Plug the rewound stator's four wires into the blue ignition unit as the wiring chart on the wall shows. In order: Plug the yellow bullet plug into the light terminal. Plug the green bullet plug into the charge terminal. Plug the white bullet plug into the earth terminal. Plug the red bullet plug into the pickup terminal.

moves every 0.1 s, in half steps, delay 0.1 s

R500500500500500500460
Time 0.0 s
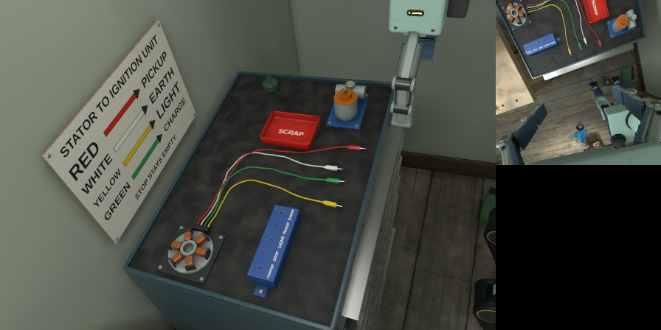C547 R536614373500600500546499589138e622550392

R495508503500500500460
R487520505500500500460
R473542509499498498460
R455564514498498496460
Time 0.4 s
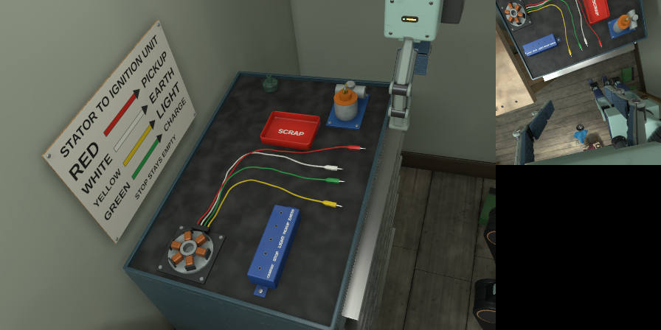C547 R534617374500600500545500589107e621550392

R443578520497498495460
R438580520496498493461
R439578522493500490500
R441578521491500487500
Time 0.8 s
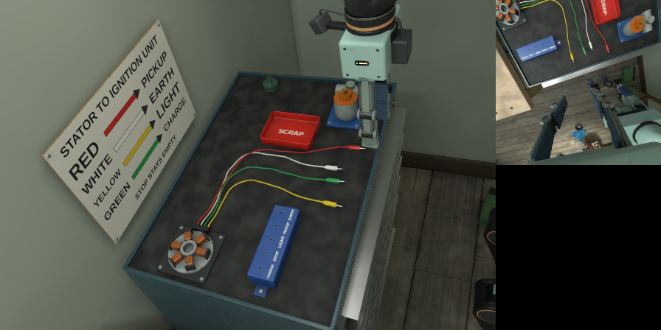C547 R520636379508600497544499590046e602556388

R441580521492500484500
R440580519491500482500
R442582518490498480500
R446584518490498480500
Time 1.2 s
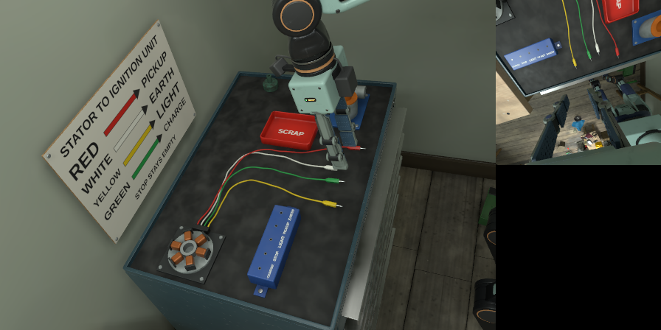C547 R508654383522597490544499590046e579569389

R451588518487500479500
R458588514486500478500
R466586513489500479500
R475580508491500482500
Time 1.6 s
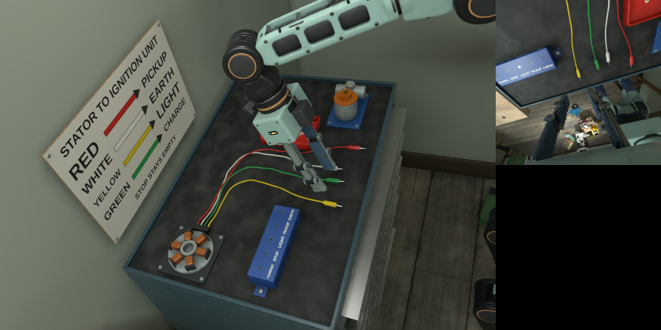C547 R498673387539590482543499590046e558594394

R487560505492500488500
R495540503494500492500
R498520501
R500508500
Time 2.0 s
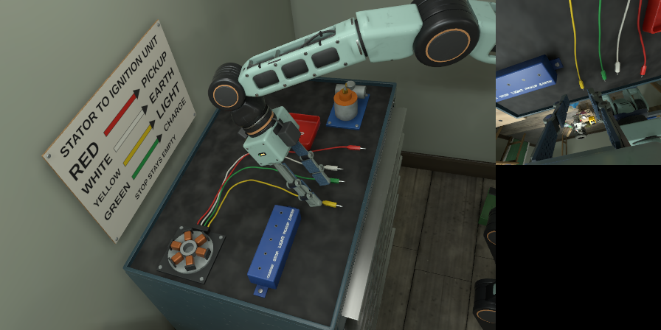C547 R497683387545586478543500590046e552606396

hold
hold
hold
hold
hold
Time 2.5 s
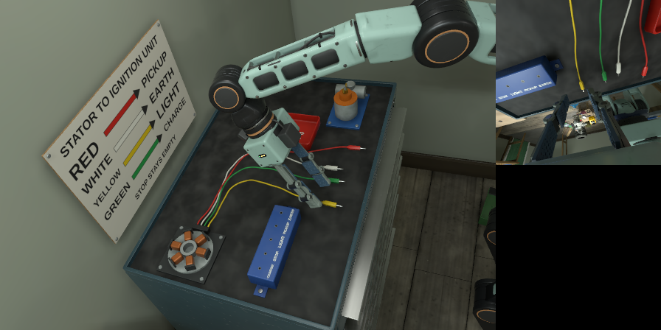C547 R497683387545587478543501590046e552606397

R501508506502500499474
R503516510
R507528510
R513536509
R515538504
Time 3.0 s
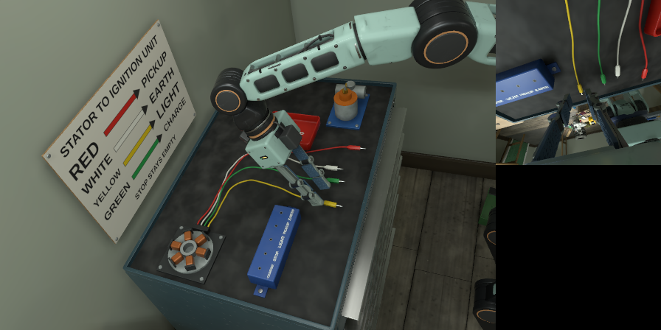C547 R498687389545587479543500590021e552606397

R514532497
R511522495
R507514496
hold
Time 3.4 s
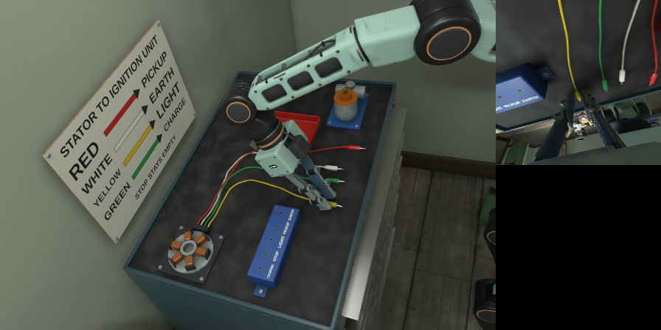C547 R501693389545587479543500590020e552605396

hold
R500502500500500500480
hold
hold
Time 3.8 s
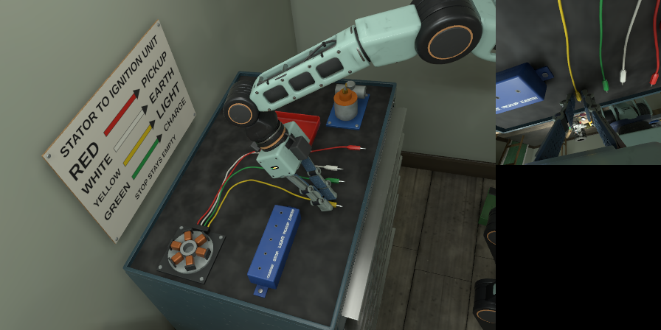C547 R501694389545587479543500590013e552605396

hold
hold
hold
R501490497502500504500
